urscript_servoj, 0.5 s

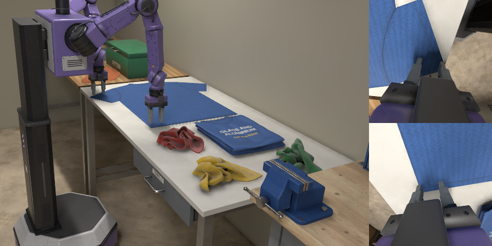R joints 129 13 -1 122 -43 -12 -50, 381 -284 830, -1 0 -100, 100 -4 -1, 42. L joints 121 36 17 141 -107 -44 21, 275 214 829, 0 0 -100, -100 3 0, 44. Torso joints 794. Base. Camera -438 -1910 1546, 48 80 -37, 87 -50 5
servoj([2.2553, 0.2232, -0.0223, 2.1249, -0.7485, -0.2017, -0.8772]) # right
rq_move(141) # right
servoj([2.1190, 0.6282, 0.2957, 2.4545, -1.8635, -0.7750, 0.3712]) # left
rq_move(137) # left
set_torso([0.794])
set_base([0.000, 0.000, 0.0000])

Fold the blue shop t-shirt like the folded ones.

servoj([2.2394, 0.2140, -0.0273, 2.1215, -0.7594, -0.1720, -0.8803]) # right
servoj([2.0971, 0.6345, 0.2952, 2.4503, -1.9044, -0.7775, 0.3967]) # left
